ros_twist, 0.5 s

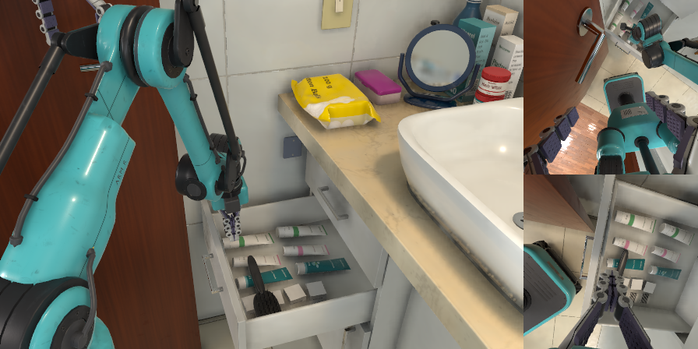R 587 -72 595, 11 1 -99, 70 -71 7, 0. L 406 97 1079, 0 0 -100, 0 -100 0, 116. Camera -113 -530 1349, 72 39 -57, 48 -88 0

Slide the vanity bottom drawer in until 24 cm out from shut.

right_twist: {linear: {x: -0.062, y: 0.064, z: -0.091}, angular: {x: -0.15, y: 0.02, z: -0.01}}
right_gripper: {position: 0.001}
left_twist: {linear: {x: 0.000, y: 0.001, z: 0.000}, angular: {x: 0.00, y: 0.00, z: 0.00}}
left_gripper: {position: 0.116}
